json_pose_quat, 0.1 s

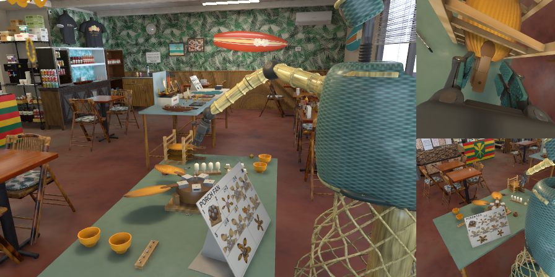R 987 -496 906, 45 -9 -89, 16 -97 17, 54. Base. Camera 141 1298 1491, 38 -88 -27, -92 -39 -2
{"arm": {"position": [0.987, -0.496, 0.906], "rotation": [0.067, 0.968, 0.096, 0.223], "gripper": 0.054}, "base": [0.000, 0.000, 0.000]}

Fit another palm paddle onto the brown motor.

{"arm": {"position": [0.995, -0.497, 0.892], "rotation": [0.065, 0.968, 0.096, 0.224]}}
